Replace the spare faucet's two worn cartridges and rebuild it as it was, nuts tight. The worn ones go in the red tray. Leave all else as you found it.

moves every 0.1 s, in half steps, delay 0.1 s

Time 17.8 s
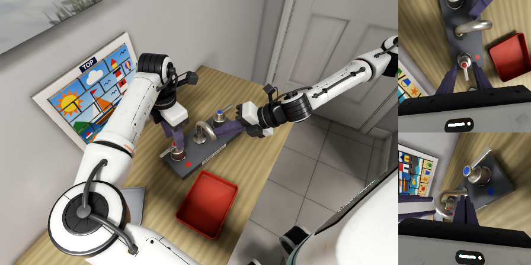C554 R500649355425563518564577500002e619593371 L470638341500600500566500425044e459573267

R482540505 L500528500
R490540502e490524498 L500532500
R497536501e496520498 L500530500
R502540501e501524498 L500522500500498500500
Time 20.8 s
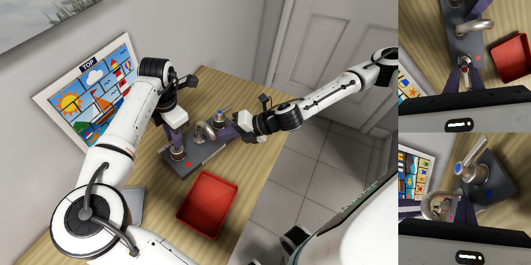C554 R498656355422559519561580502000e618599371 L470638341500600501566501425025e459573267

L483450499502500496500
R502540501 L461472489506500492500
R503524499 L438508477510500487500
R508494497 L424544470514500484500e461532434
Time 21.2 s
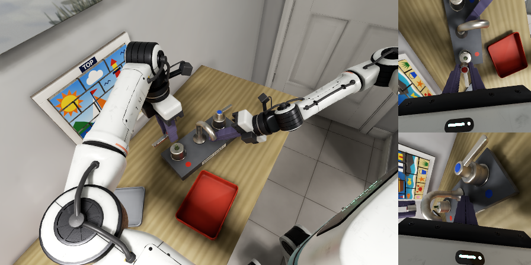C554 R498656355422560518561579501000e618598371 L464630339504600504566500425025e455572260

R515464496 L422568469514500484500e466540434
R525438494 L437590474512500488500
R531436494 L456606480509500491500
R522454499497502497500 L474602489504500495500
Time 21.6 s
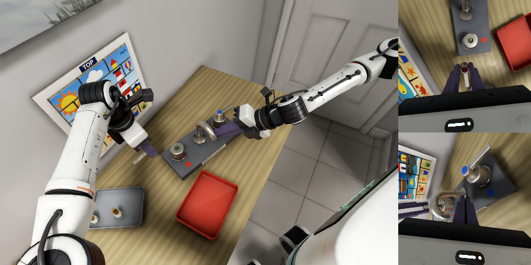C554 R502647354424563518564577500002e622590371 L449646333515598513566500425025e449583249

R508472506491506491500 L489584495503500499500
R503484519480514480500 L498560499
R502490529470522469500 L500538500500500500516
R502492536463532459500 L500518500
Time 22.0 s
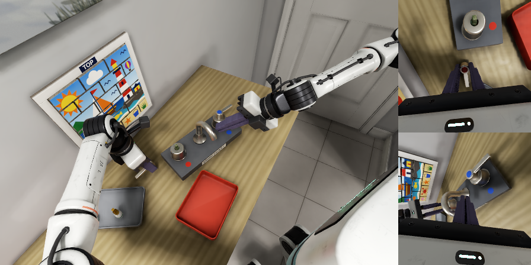C554 R504641357433572517571569487002e618581370 L447663332517597515566500425025e449589248

R503494538462540452540
R503496537466542450540 L500508500
R506494536470544449540
R507494534475542454540
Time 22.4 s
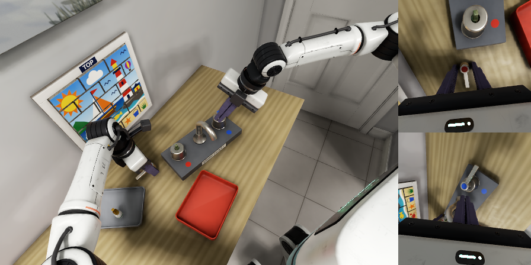C554 R505639366467594509580532449015e599574365 L447665332517598515566500425041e449590248

R506494531481540459500
R506496527489532466500 L500500500
R504498520495522476500
R503500512499512488500 L500490500
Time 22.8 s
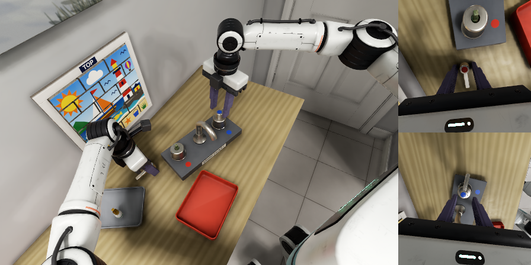C554 R506638371497600500569502427043e580575356 L447664332517597515566500425041e449590248

R501500507502504496500 L500474500
L502452501
L502430501502500501466
L516422503506498496500
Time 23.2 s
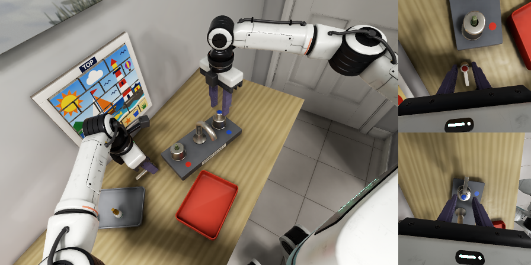C554 R506638372500600500566500425043e579575355 L447657332517597515566500425041e449586247

L542428510512496488500
L573446518521494479500e493492466
L603462524528494471500e491508457
L618478531533494466500e492520450
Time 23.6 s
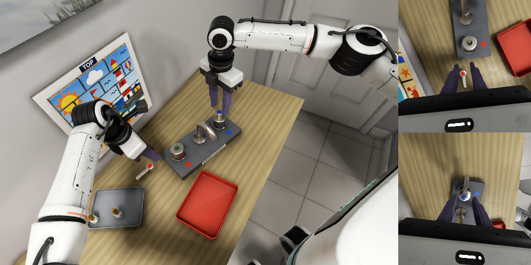C554 R506638372500600500566500425043e579575355 L459642335527593527569502427009e447584240

Re501494498 L622494535533494465500
L612514539527494468500
L596530545520496476500
L570536540513498486500
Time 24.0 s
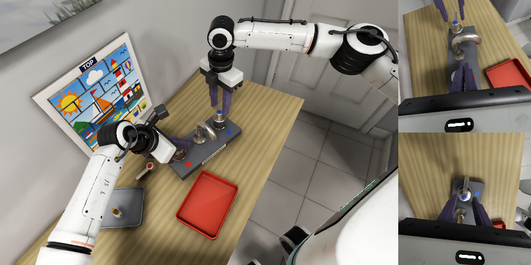C554 R506638372500600500566500425043e579574354 L484642342545576547572500431004e446591237

L542530530
L518518514
L506510505501500498500
hold
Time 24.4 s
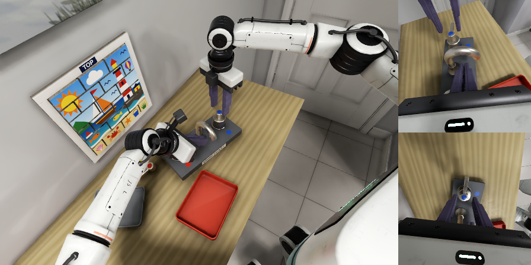C554 R506638372500600500566500425043e579574354 L493648347548572550573500431004e447594240

hold
hold
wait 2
L502498496
hold
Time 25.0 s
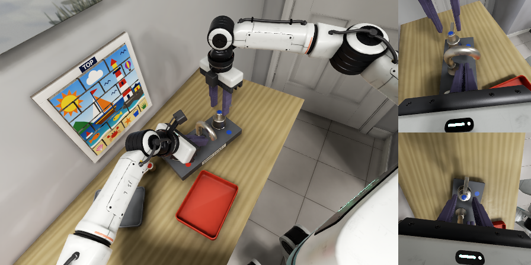C554 R506638372500600500566500425043e579574355 L493648347548572550573500431004e447594240

L503498499
hold
hold
L500502500
R500504500 L504512506
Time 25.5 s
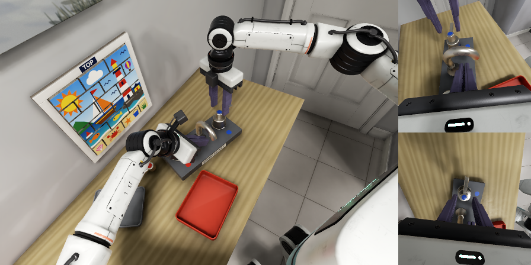C554 R506638372500600500566500425043e579574355 L493648347548572550573500431004e447594240

R499510502 L509522515
R498520504 L511534516
R499526502 L510542513
R500530500 L504542506
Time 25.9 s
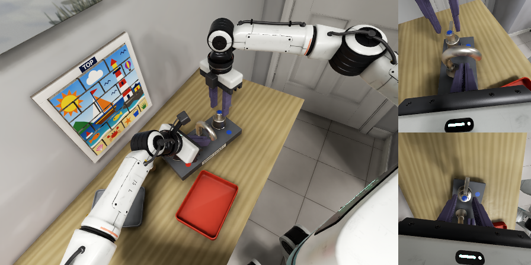C554 R506641373500600500566500425043e579576355 L495653350548572550573500431004e448597243

R499528502 L500538500
R499522502 L496538498
R499516502500500500460 L495548496
R498510504500500500460 L495550496
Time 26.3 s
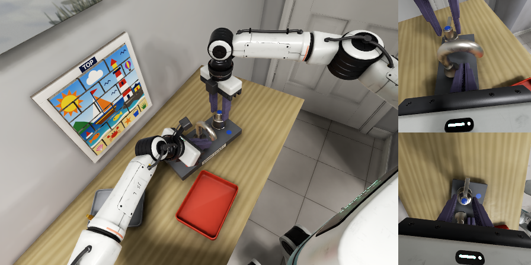C554 R506646372500600500566500425043e579578356 L495656350549570552573501431004e448599243

R497506503498502499460
R497502503498502499460
R497502501498500499475 L495552491
hold
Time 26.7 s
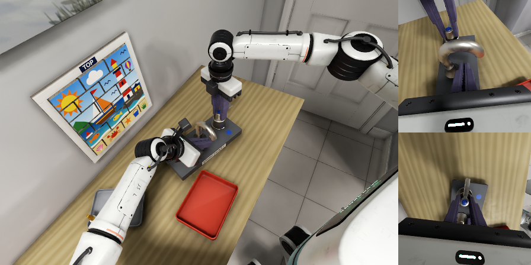C554 R506646373500600500566500425025e579579356 L495656351549569553573501431003e448599242

R497500501
R497492501
R497480501
R497470501
R497468501
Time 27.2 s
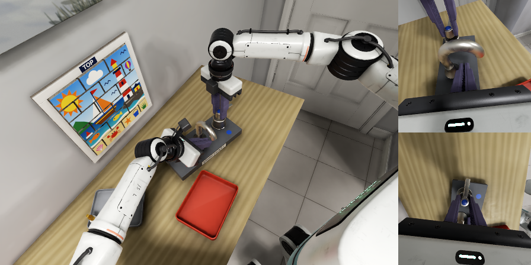C554 R506644373500600500566500425025e579577355 L495656351550568553573501431003e448599242

R497468501
R498470505
R499462508
R504460515497500501500e508476497 L495548491
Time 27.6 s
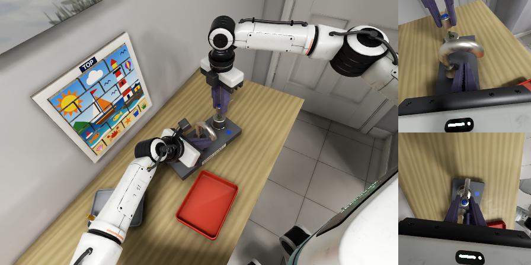C554 R506636372500600500566500425025e579574354 L495656351549569554573501431003e448599242

R519484535492500507500e532488521 L495536491
R534512557487500514500 L495516491
R543544570484500517500 L493486490
R546566569484500517500 L490454487494502504500
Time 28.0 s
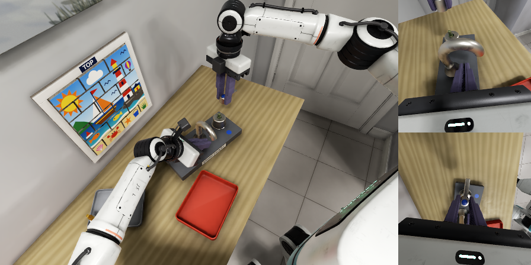C554 R512634381492599493566500425025e589576361 L495656350549571551573500431004e447598242

R538586552488500512500 L479438484497506512500
R526598536494500508500e530552520 L469452477495512522500
R513594519498500505500e519544511 L456470480488526536500e503452528
R505576509e508536506 L446480484482540551500e514442557
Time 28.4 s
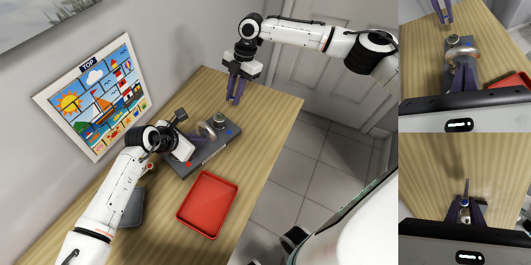C554 R519653392484598485566499425025e597587366 L489645346543578545567506426004e447589243

R501554503 L443484485474548558500
R500534500500500500516 L441488485469552559540
R500516500 L447488487471552550540
L453488488470546542540
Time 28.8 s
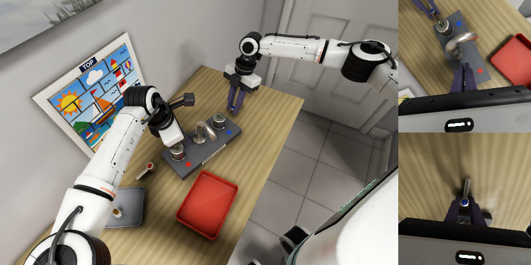C554 R520663392483597485566500425026e597591366 L476642343517597517531511406004e454578259

L467492492476532529540
L480494495486520516540
L490498498494510508500
hold
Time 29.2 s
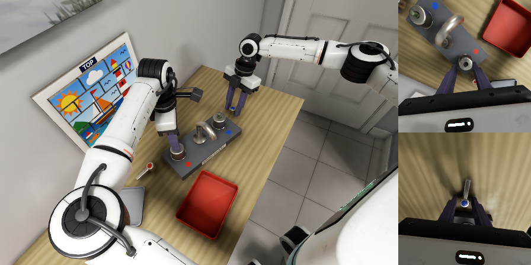C554 R520664392483597485566500425041e597592366 L470640341501600501508501400044e458574267

hold
R500498500
R500486500 L500500500
R500468500500502500524
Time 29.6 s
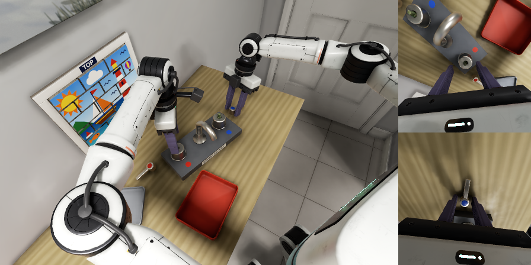C554 R520664392483597485566500425041e597591366 L470640341500600500508501400065e458574267

R497444497501506498500
R493426490500516496500
R481426474499544488500e481452489
R470436458498572479500e464450477
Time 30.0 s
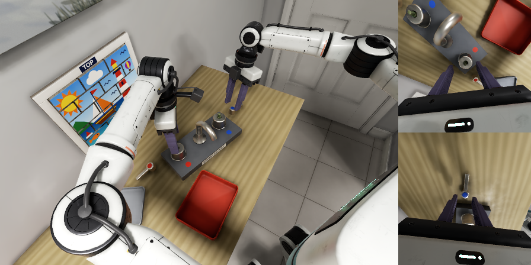C554 R519650391484598487557498418062e596583366 L470640341500600501508501400065e458574267

R463454446500590476500e450454469
R461470441504600477500e446460465
R463482446505594480500
R468490455505580485500
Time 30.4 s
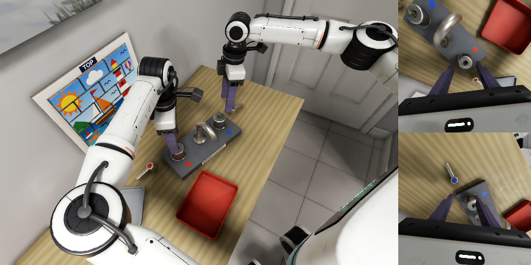C554 R510641379494600496492495400065e584575358 L470640341500600501508501400065e458574267

R479496469504558491500
R488498482504536495500
R494498493503516499500
R498500499500504500500
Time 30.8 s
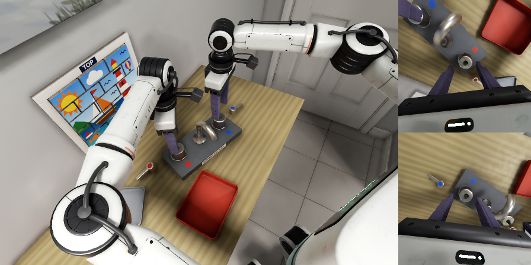C554 R506640373500600500455500411065e579574354 L470640341500600501508501400065e458574267

hold
hold
R501512498 L501512498
R501526498 L502526496
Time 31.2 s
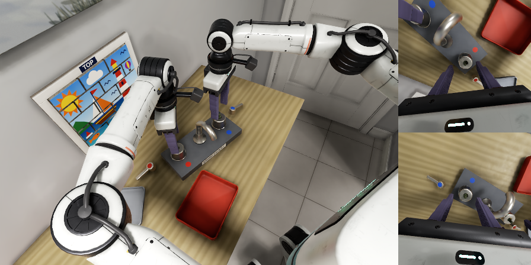C554 R506640373500600500454500411065e579574354 L470640341500600501508501400065e458575267

R500540500 L502540496
R500546500e500516504 L501546498
R500542500 L500542500
R500530500500500500460 L500530500500500500460
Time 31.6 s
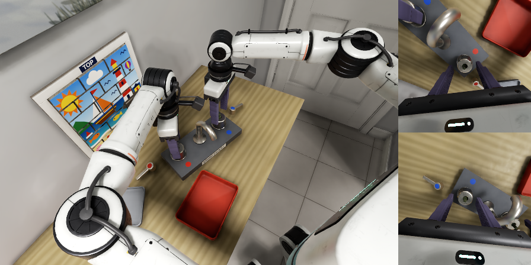C554 R506649373500600500455500411065e579578355 L470649341500600500508500400065e457579267

R500516500500500500460 L500516500500500500460
R500504500500500500460 L500504500500500500460
L500500500500500500460
R500500500500500500460 L500500500500500500490
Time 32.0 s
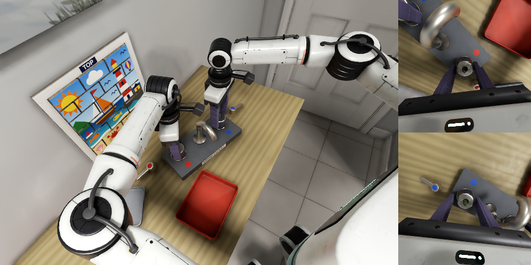C554 R506652373500600500455500411046e579579356 L470652341500600500508500400046e457580267

R500500500500500500490 L500500500500500500490
R500496500500500500490 L500498500500500500490
R499482502500500500490 L500484500
R499462502 L500466500
R500436500 L500442500e506468501
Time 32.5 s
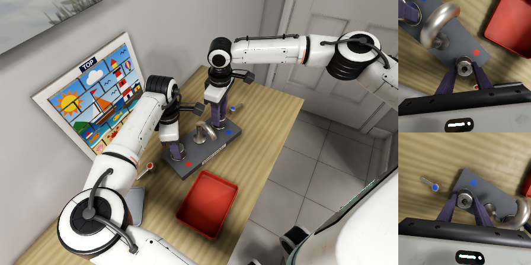C554 R506649373500600500455500411046e579577355 L470650341500600500508500400046e457578266

R503418499500502500500 L500424500
R515422496500512500500 L497422492500506500500
R531444490500528500500e534456511 L495436482500514500500
R557476482500554500500 L484466462500530500500
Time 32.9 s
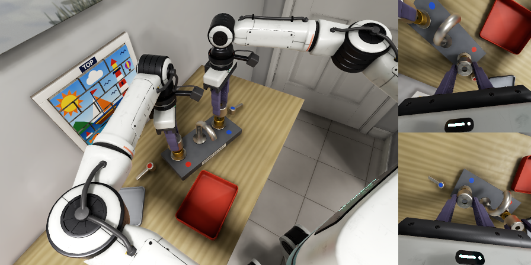C554 R508634372500600500448500414046e583568355 L470634340500600501505501400046e458571264

R581504475500576500500 L476498441498546499500
R597528469498592499500e603478540 L470530425498560499500
R603546465498600499500e601482530 L467554417498568499500
R595568468498592499500e586494523 L470576425498560499500
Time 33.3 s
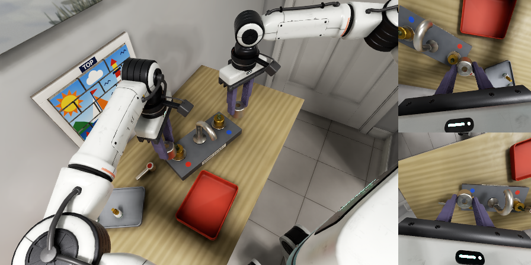C554 R526636366499600501409500459046e604563363 L464636326500600501467500406046e451575249

R582584473498576499500e565510521 L477588444500546500500
R554586483496550498500e535522516 L487584466499528502500
R526578490498526499500e510526511 L494570484499512502500
R511558496500512500500e497522507 L497550497500504500500
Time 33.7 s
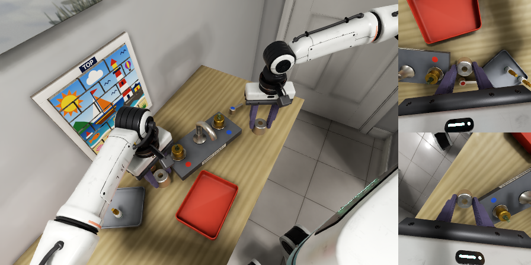C554 R541653361500600500400500506046e613566367 L460654315500600500441500420046e447583241

R503536499500504500517 L498532499501500498516
R500518500 L500516500500500500500
L500504500
hold
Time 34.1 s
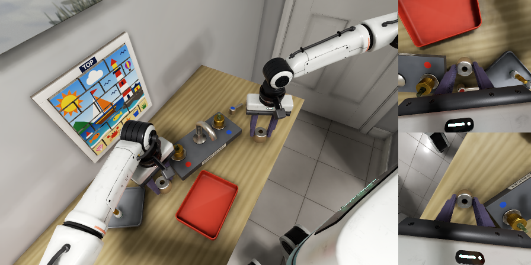C554 R542660361500600500400500510063e613569367 L459660315500600500440500420062e447585241

R502498501
R500484500 L500488500
R500464500500500500493 L500474500500500500494
R492432503500506500500 L503448503500502500500
